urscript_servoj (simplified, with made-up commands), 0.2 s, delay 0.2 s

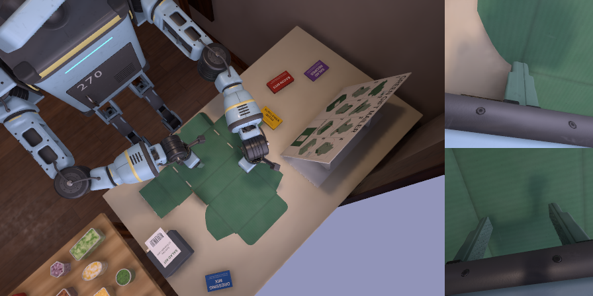R joints 85 11 -92 84 70 -70 -16, 453 39 34, 1 20 -98, 100 0 1, 78. L joints 88 10 -79 34 74 -78 25, 639 183 39, -1 -2 -100, 2 -100 2, 0. Torso joints 469. Base. Camera 808 -20 1049, -28 16 -95, 68 73 -9
right: servoj([1.4777, 0.1932, -1.6008, 1.4589, 1.2269, -1.2298, -0.2819])
right: rq_move(73)
left: servoj([1.5423, 0.1726, -1.3778, 0.5885, 1.2877, -1.3570, 0.4334])
left: rq_move(255)
set_torso([0.469])
set_base([0.000, 0.000, 0.0000])

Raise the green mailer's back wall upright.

right: servoj([1.4306, 0.1750, -1.6149, 1.3930, 1.2068, -1.1838, -0.3345])
left: servoj([1.5444, 0.1577, -1.3757, 0.5541, 1.2907, -1.3531, 0.4141])
